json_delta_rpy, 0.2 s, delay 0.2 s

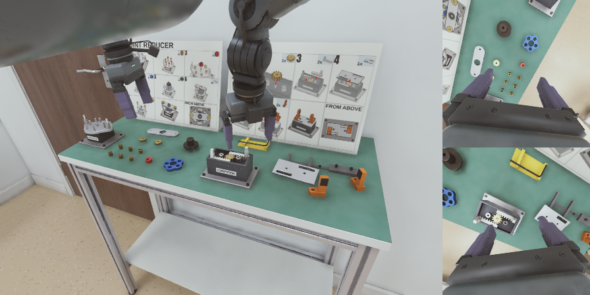R 473 -22 115, 18 6 -98, 58 -81 6, 92. L 458 291 170, 4 -13 -99, -97 -24 -1, 94. Base. Camera -35 -183 415, 77 36 -52, 39 -92 -5

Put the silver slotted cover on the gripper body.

{"right": {"position": {"x": 7.8, "y": -18.5, "z": -3.9}, "rotation": {"roll": 0.7, "pitch": -2.5, "yaw": 7.7}}}
